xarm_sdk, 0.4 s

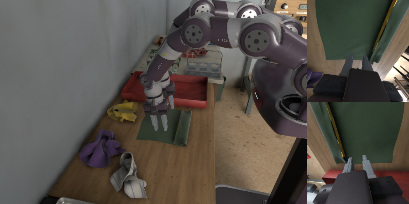R 480 -121 827, -22 -3 -98, 98 4 -22, 30. L 479 45 830, -20 7 -98, -98 -4 20, 30. Base. Camera 319 734 1419, 22 -81 -55, -97 -26 -2
right.set_servo_cartesian([479.6, -121.4, 827.2, -167.4, 1.3, 92.7])
right.set_gripper_position(270)
left.set_servo_cartesian([478.7, 44.5, 829.8, 168.3, 4.6, -88.3])
left.set_gripper_position(273)
base.move(0.0, 0.0, 0.0)

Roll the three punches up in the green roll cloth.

right.set_servo_cartesian([535.7, -122.3, 834.9, -177.8, 0.2, 92.3])
left.set_servo_cartesian([535.4, 44.5, 839.0, 178.1, 0.7, -87.9])
base.move(0.1, 0.0, 0.0)
